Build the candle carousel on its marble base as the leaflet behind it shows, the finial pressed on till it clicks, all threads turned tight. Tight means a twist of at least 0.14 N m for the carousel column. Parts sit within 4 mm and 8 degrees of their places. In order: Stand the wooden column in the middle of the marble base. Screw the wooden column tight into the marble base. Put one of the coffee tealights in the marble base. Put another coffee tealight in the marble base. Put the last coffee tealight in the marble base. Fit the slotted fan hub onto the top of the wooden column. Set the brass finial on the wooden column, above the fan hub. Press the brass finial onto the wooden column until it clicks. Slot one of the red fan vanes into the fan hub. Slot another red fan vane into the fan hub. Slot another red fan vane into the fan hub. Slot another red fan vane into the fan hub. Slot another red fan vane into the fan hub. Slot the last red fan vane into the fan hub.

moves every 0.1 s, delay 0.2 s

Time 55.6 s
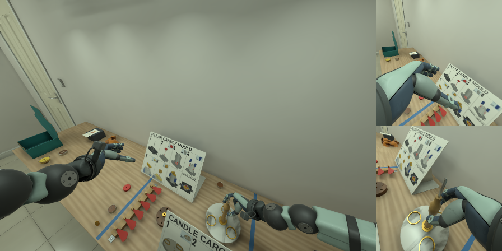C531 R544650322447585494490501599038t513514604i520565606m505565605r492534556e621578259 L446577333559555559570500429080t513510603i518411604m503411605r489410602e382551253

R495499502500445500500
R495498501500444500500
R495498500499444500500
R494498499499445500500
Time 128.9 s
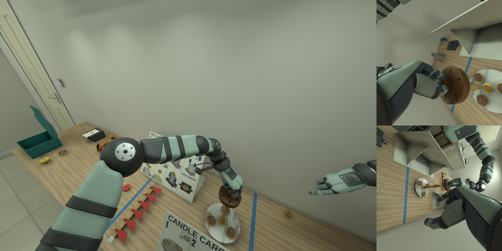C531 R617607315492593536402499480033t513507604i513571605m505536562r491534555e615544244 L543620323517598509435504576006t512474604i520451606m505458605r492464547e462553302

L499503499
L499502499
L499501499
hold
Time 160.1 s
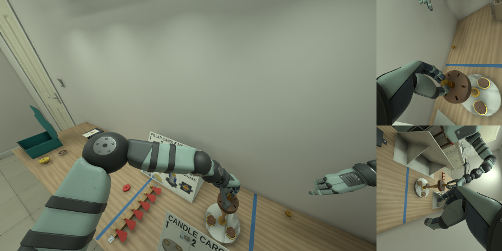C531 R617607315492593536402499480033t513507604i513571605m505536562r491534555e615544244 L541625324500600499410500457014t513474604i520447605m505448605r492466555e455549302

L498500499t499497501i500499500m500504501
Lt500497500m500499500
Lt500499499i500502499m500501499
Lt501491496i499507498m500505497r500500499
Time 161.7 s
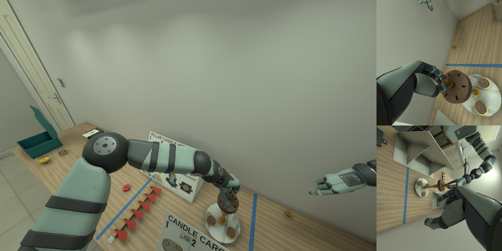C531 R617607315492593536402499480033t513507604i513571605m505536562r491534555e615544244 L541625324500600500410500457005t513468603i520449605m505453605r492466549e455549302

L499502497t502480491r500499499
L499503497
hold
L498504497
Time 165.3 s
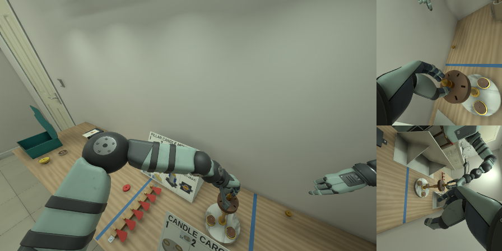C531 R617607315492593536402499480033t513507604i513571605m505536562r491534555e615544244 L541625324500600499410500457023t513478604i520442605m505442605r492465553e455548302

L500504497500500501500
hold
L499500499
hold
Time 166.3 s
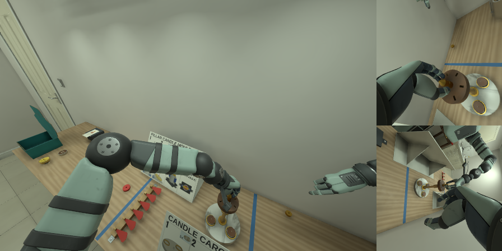C531 R617607315492593536402499480033t513507604i513571605m505536562r491534555e615544244 L541627323499600499410498457019t513476604i520445605m505445605r492466555e457549302

Lt500496500i500504500m500504500
Lt500498500i500500499m500504500
Lt500496499i499504499m500501500
Lt501490497i498507498m500503498r500500498
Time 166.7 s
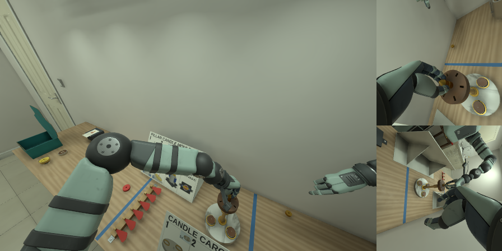C531 R617607315492593536402499480033t513507604i513571605m505536562r491534555e615544244 L542627323499600499410498457012t513474605i520448606m505448606r492466555e457549302

Lt501488496i498508498m500504497
Lt501489496m500505497r500500497
L498498499t501488496i499509497m500506498
L498497499r500500498
Lr500500498
L499496499t501486496i498509497m499507497r500500498
Lt501485495i498510497m499508497r500500498
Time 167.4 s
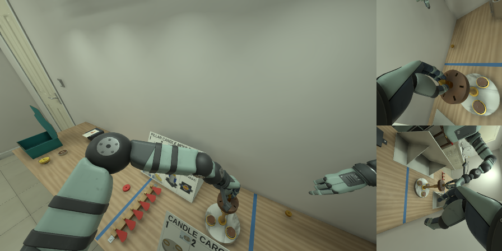C531 R617607315492593536402499480033t513507604i513571605m505536562r491534555e615544244 L541627323499600499410498457010t513472604i521450606m505448605r492466552e456549302

Lt501484494r500500498
Lr500499498
Li497510496
hold
Lm500508496r500499499
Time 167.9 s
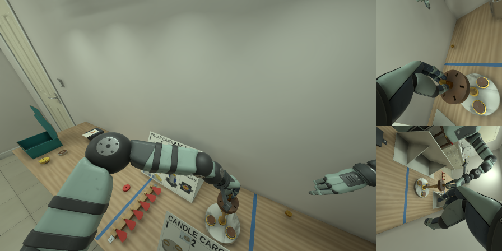C531 R617607315492593536402499480033t513507604i513571605m505536562r491534555e615544244 L541627323498600499410498457009t513472604i520450606m504449605r492465548e456549301

Lt501488496i499508497m500506497
L498498499t500496499i500503499m500502499
L498499499t501500500i500499500m500499500r500501501
Lt500501500
L498498499i500499500m500499500
Lt500501500i500499500m500499500
Lt500503500i500497500m500497500
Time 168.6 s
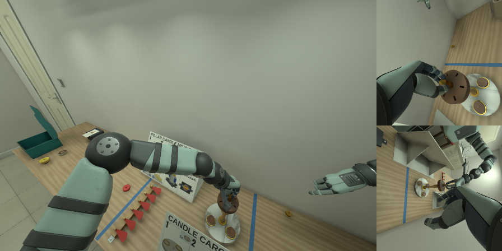C531 R617607315492593536402499480033t513507604i513571605m505536562r491534555e615544244 L541626323499600499410499457013t513474605i520448606m504447606r492466548e456549302

Lt500506500i499492499m500494500r500500502
Lt500509500i499490499m500491500r500500504
Li500493499m501494500r500501505
Li500497500r500500504
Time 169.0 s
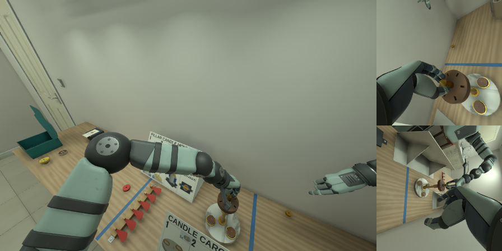C531 R617607315492593536402499480033t513507604i513571605m505536562r491534555e615544244 L541626324499600499410498457021t513477605i520443606m505443606r492466550e456549302

Lr500500503
hold
hold
hold
hold
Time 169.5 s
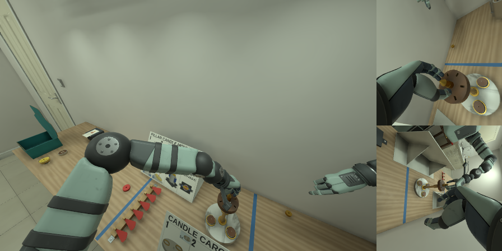C531 R617607315492593536402499480033t513507604i513571605m505536562r491534555e615544244 L541626323499600499410498457032t513483605i520438605m505439606r492466555e456549302

L499492498
L499484498
L499477499
L499475499
L498478499
L498485499
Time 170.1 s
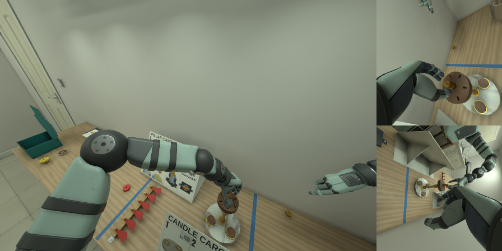C531 R617607315492593536402499480033t513507604i513571605m505536562r491534555e615544244 L542621323499600499410498457032t513483605i520438605m505439606r492466555e456546300

L499492499
hold
L499499499
hold
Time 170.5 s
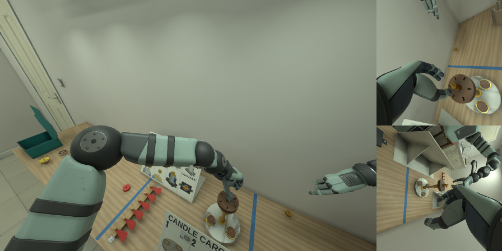C531 R617607315492593536402499480033t513507604i513571605m505536562r491534555e615544244 L542614323499600499410498457032t513483605i520438605m505439606r492466555e455542298

hold
Lt500503501i500496501m500503498
Lt500511501i498487501m499515489
Lt500520500i496479500m499523474
Lt500523498i495478498m500521466
Lt500518498i494485497m501511471
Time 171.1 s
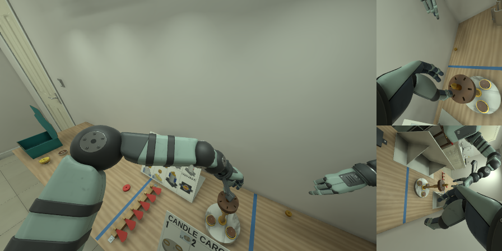C531 R617607315492593536402499480033t513507604i513571605m505536562r491534555e615544244 L541614323499600499410498457037t513489606i519430607m505448599r492466555e455542298

hold
Li498498499m500501493
Lm500500496
L497499499t500495501i500501500m500499497e499504502
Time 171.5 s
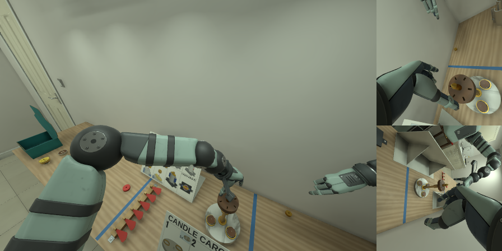C531 R617607315492593536402499480033t513507604i513571605m505536562r491534555e615544244 L541614323499600499410498457060t513510603i513411604m505464566r492466555e455542298

L485500501501498501500t500491501i500504501e490502502
L471501503502497501500t500488501i500508501
L457502505502496501500t500488500i500510501
L448505505501495502500t500489500i500511501
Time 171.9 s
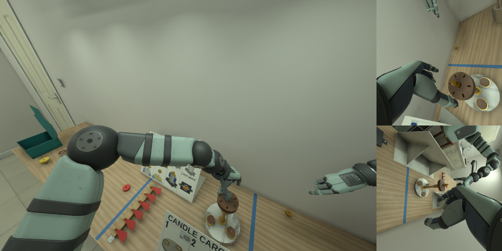C531 R617607315492593536402499480033t513507604i513571605m505536562r491534555e614544244 L536614324498600500411498455050t513502605i513415605m505463563r492466555e450542299

L442508505500495503500t500489500i500510500
L439512505499497503500i500511500
L438515505499497502500t500493500i500511500e451511494
L439517503498497502500t500497500i500505500e451515492
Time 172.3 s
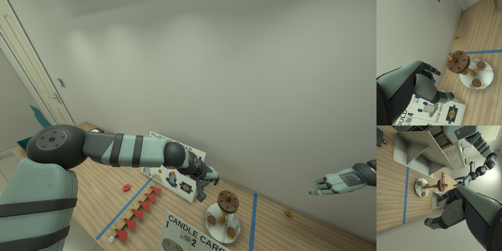C531 R617607315492593536402499480033t513507604i513571605m505536562r491534555e615544244 L513618327494600501414496449030t513489605i513429605m505463563r492466555e433541297

L439519501499496502500i500505500
L439520500500496502500t500498500i500503500
L439521499502494502500t500499500
L441522498503493503500t500493499i500507499m500500498r500500499
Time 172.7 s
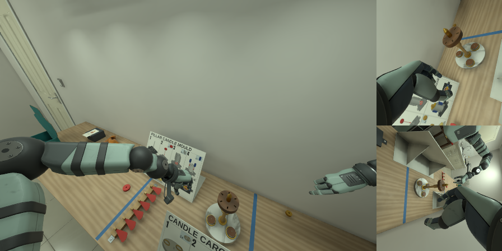C531 R617607315492593536402499480033t513507604i513571605m505536562r491534555e615544244 L491625328492600499416493446024t513486605i513436605m505463563r492466555e417546293

L441522496505491504500t500498500i500501500m500501500r500500501e459521476
L442522494506490504500t500496499i500504499m500500499r500501500
L442524492508489504500t500501500i500498500m500500501r500500501
L442525491509488505500
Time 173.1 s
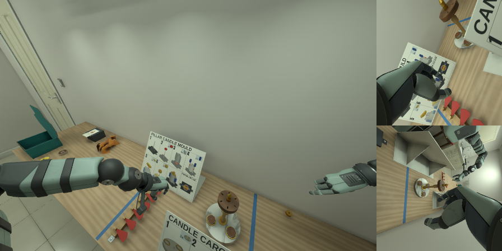C531 R617607315492593536402499480033t513507604i513571605m505536562r491534555e615544244 L464635326488599504424493435017t513482604i513440605m505464562r492466555e395556281

L442526488509487506500
L444526486508486506500
L447527484508487506500
L449528483508488506500
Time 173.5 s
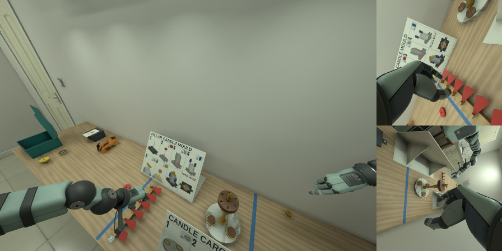C531 R617606315492593536402499480033t513507604i513571605m505536562r491534555e615544245 L443645323480597512436496424019t513483604i513439605m505463562r492466556e383566269

L455527483506490505500
L461525484504492504500e495541445
L471519487503494503500e501527458
L480513490
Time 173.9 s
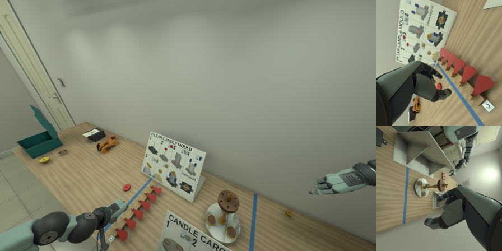C531 R617606315492593536402499480033t513507604i513571605m505536562r491534555e616544245 L422657316470594517450500414019t513483604i513438605m505463562r492466556e375590240

L489508494501498501500
L494504497
hold
L499500499
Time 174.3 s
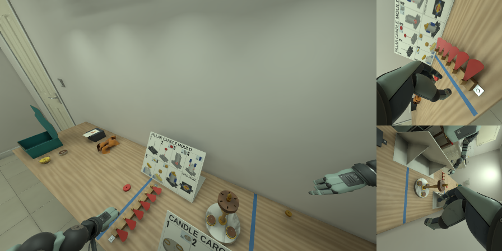C531 R617607315492593536402499480033t513507604i513571605m505536562r491534555e616544245 L415662313468593517453500412019t513483604i513438605m505463562r492466556e375596231

hold
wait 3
L501499499
hold
hold
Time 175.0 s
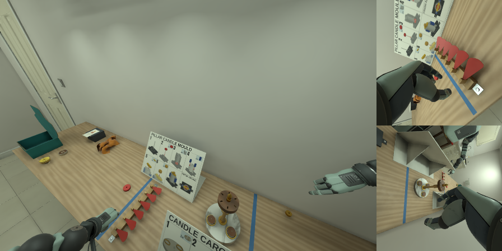C531 R617607315492593536402499480033t513507604i513571605m505536562r491534555e616544245 L415662313468593517453500412019t513483604i513438605m505463562r492466556e375596231

hold
L500507499500501500500t500497500i500502500
L500515498499501499500t500496500i500503500
L500522498499501498500t500496500i500503500
L500524499499501498500t500496500i500504500
